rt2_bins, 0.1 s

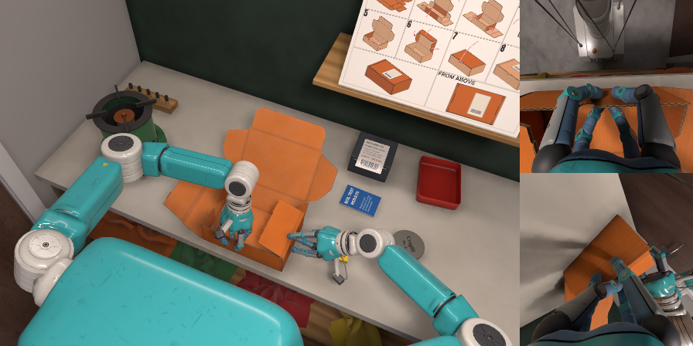R 407 -121 926, 0 80 -60, 1 60 80, 0, tips 0 21 111, 18 0 131, 0 29 132, -20 0 131. L 351 41 912, -26 1 -97, -64 75 18, 14, tips 0 18 121, 16 0 121, 0 -10 122, -9 0 122. Base. Camera -138 -227 1945, 56 23 -80, 39 -92 1

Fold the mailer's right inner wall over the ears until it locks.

0 128 128 128 128 128 128 255 128 128 128 128 128 128 128 128 128 128 128 128 128 128 131 128 128 128 208 128 131 129 132 128 129 128 122 128 121 128 129 128 128 128
